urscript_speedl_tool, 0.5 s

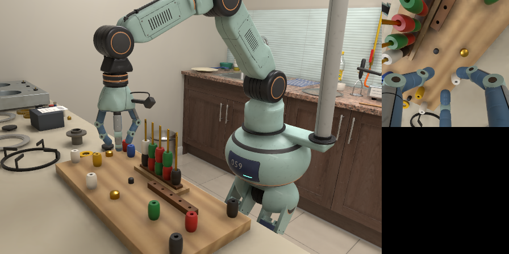R -178 286 728, 0 100 3, -73 2 -69, 41, tips 0 -28 147, 25 14 147, -25 14 147. Base. Camera 450, 1 31 95, 100 -4 0

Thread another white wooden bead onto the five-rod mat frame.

speedl(in_tool([-0.078, 0.114, 0.127, 0.00, 0.05, 0.04]), a=5)
rq_move(181)
set_thumb([0.000, 0.000, 0.000])
set_index([0.000, 0.000, 0.000])
set_middle([0.000, 0.000, 0.000])
set_base([0.000, 0.000, 0.000])
